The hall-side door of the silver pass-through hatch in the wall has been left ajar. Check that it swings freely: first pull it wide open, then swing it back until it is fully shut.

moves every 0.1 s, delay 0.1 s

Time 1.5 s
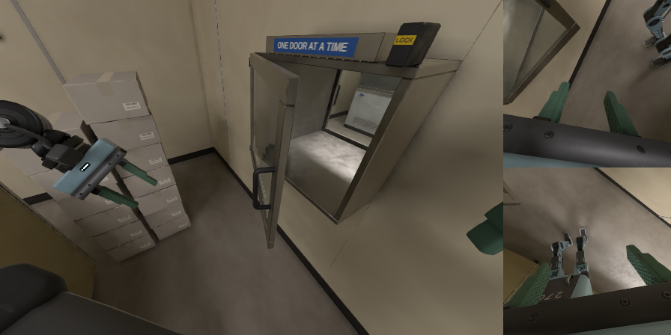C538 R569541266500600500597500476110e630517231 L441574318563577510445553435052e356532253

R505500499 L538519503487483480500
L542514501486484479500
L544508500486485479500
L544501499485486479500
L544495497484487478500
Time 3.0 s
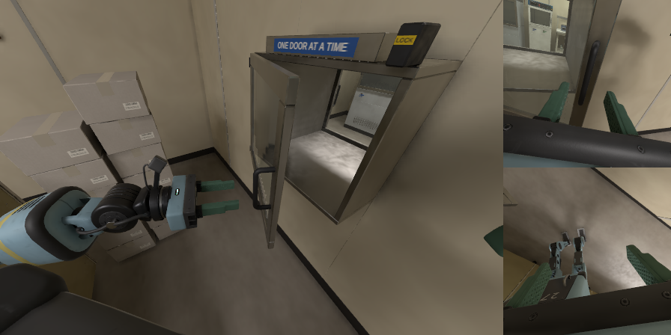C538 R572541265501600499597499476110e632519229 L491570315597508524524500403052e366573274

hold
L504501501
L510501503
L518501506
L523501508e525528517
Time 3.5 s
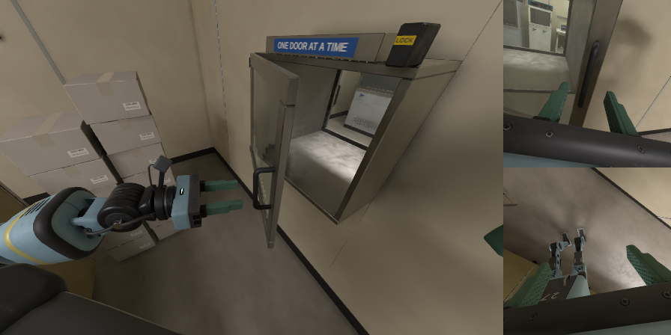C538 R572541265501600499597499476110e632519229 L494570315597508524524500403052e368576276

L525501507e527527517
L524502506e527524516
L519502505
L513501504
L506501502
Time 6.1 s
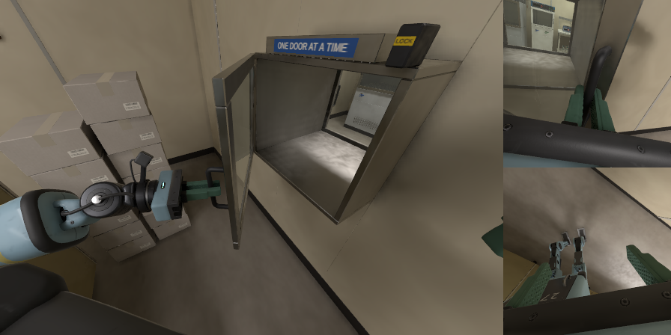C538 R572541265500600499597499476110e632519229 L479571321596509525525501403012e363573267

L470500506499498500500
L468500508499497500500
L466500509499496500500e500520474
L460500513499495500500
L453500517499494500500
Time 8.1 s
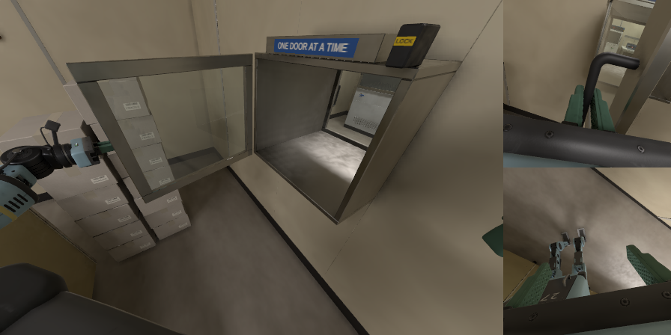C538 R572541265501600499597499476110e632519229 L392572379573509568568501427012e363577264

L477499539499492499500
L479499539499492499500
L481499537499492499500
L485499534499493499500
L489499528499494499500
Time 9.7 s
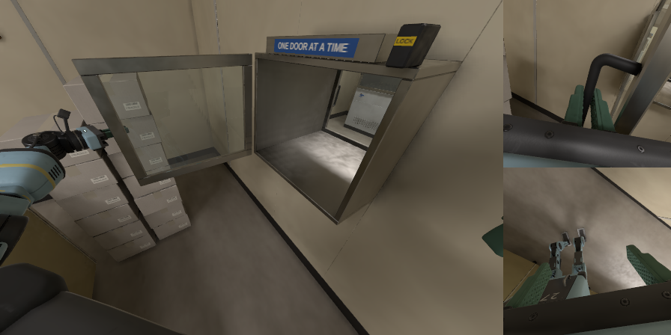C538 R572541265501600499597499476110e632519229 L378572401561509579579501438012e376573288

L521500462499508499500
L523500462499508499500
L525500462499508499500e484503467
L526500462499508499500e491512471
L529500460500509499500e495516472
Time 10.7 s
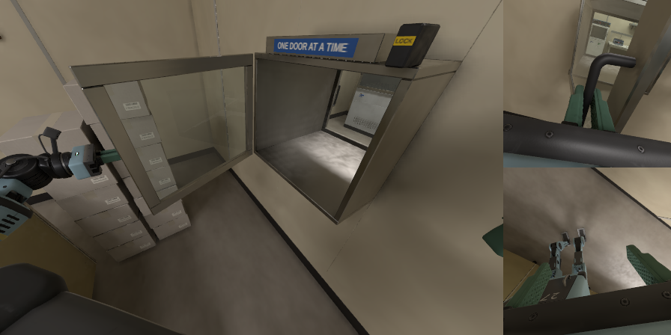C538 R572541265501600499597499476110e632519229 L409571359581509557558501418012e361583253

L544501463499509499500
L545501466499509499500
L546501468499509499500
L548501470499508500500
L550502472499508500500
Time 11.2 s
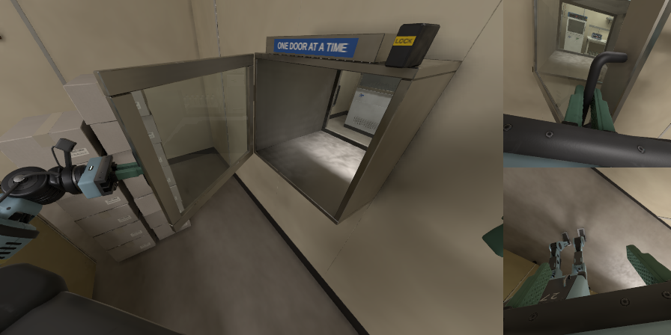C538 R572541265501600499597499476110e632519229 L433571340590509544544501410012e362587245

L550502475499507500500e497492508
L551501478499507499500e496487515
L552501480499507500500
L549501484499506500500
L543502488499504500500e503488528
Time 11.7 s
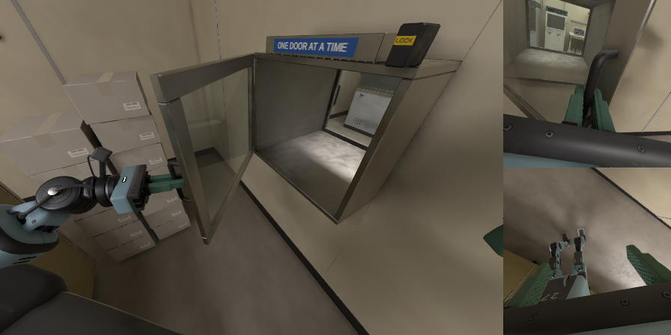C538 R572541265501600499597499476110e632519229 L461571326595509531531501405012e360581251

L538502490499503500500e508499527
L537502492499503500500e513506529
L537502494499503500500e517513530
L538502495e521516531
L541503496499502501500e528522532
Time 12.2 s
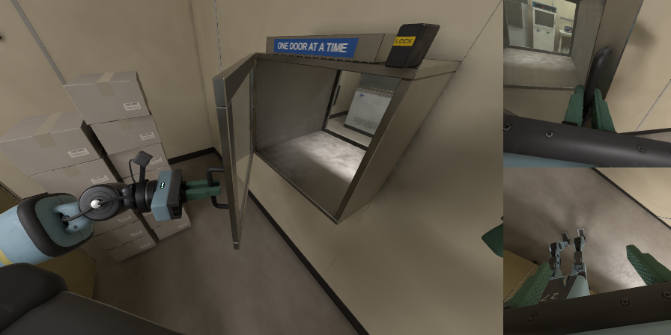C538 R572541266501600499597499476110e632519229 L483571321596508526526501403012e365580267

L544502497e537532531
L548502499499500500500
L553502501499498500500
L556502504499497500500
L557502507500497500500
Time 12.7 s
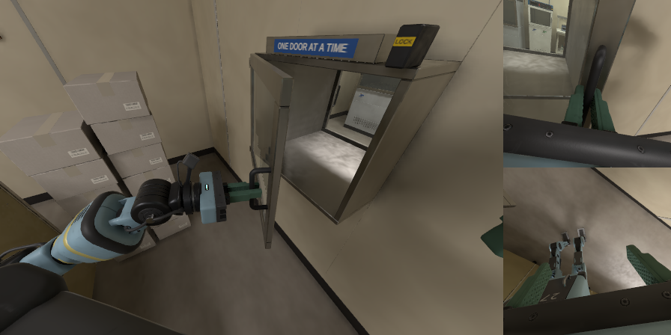C538 R572542266501600499597499476110e632519229 L507571319596509525525500403012e388598283

L556502509500496500500
L555502512499494500500
L554501514499493500500
L554501516500493500500e563507505
L550501517500493500500e556501503
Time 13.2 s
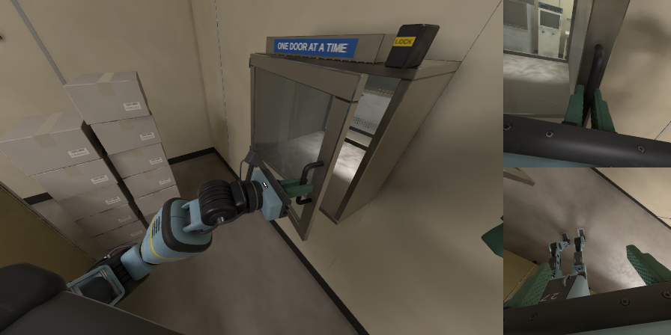C538 R572541266501600499597499476110e632519229 L537571324594508534534500406012e426612290

L543501516499494500500
L534501514499495500500
L526501511500496500500
L520501509500497500500
L516501507500497500500
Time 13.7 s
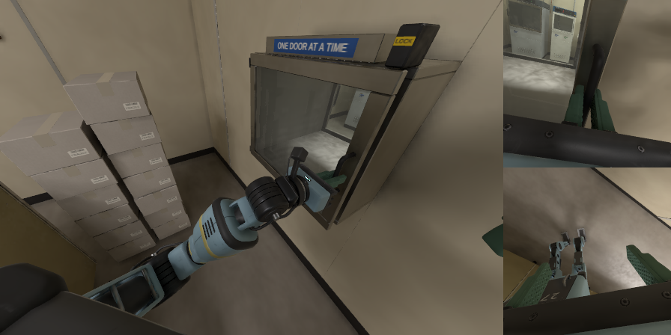C538 R572541265501600499597499476110e632519229 L557571332589508544544500410012e449612289

L514500506e520501492
L512500505500498500500e527507482
L509501503e524507482
Le514503490
hold
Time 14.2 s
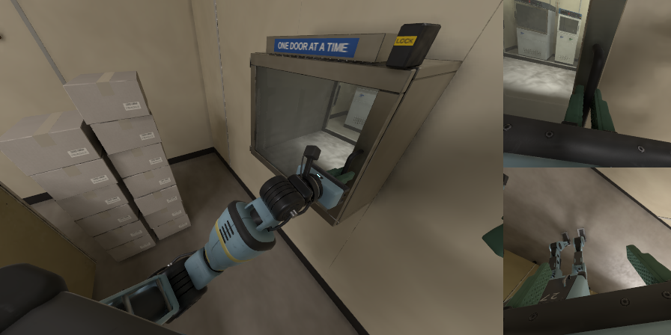C538 R572541265501600499597499476110e632519229 L563571334587508548548500412012e460614284

L506501502499500501500
hold
hold
L506501502500500500540
hold
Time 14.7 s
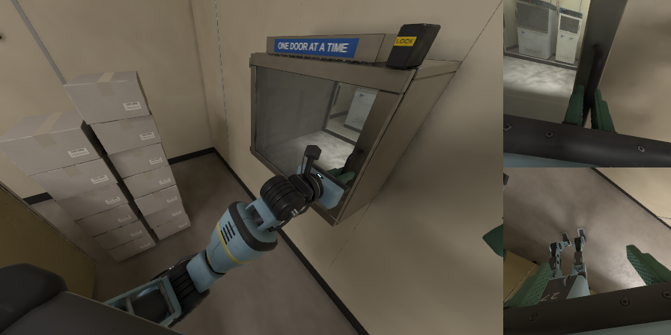C538 R572541265501600499597499476110e632519229 L563571335587509548548500412012e461614283

hold
hold
hold
L497500498
L493500495
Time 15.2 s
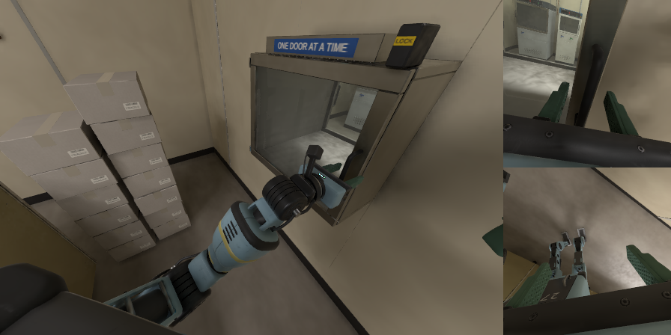C538 R572541265501600499597499476110e632519229 L564571335587508548548500412052e461613283

L485499492
L478498489
L472498486
L468497483
L468497482
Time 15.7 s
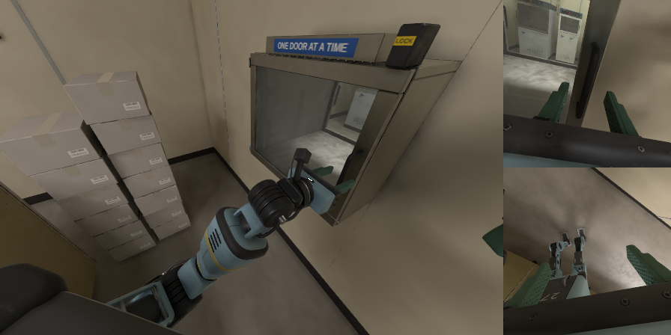C538 R572541265501600499597499476110e632519229 L555570330587509548548500412052e455617281

L472497484
L478498488
L484499491
L491499495
L496500498
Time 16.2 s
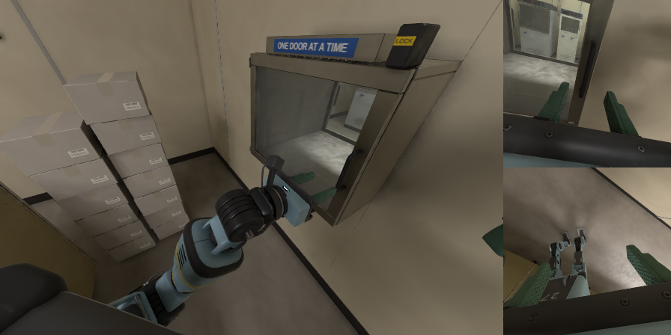C538 R572541265501600499597499476110e632519229 L541569322587509548548500412052e445621277

hold
hold
hold
hold
hold
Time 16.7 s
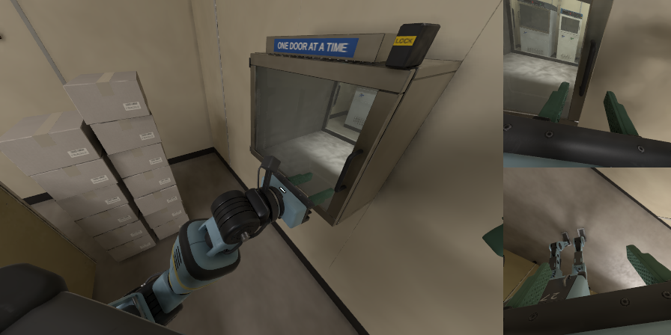C538 R572541265501600499597499476110e632519229 L540569322587509548548500412052e444621277

hold
hold
hold
hold
hold
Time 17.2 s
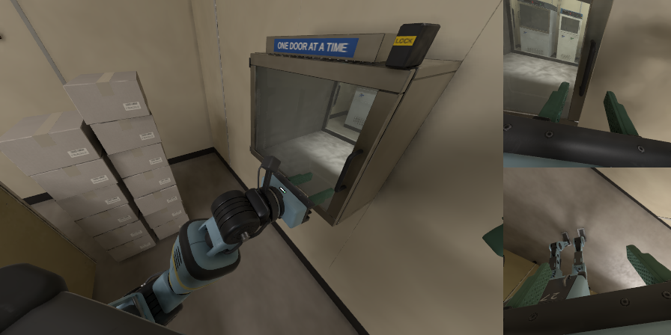C538 R572541265501600499597499476110e632519229 L540569322587509548548500412052e444621277

done
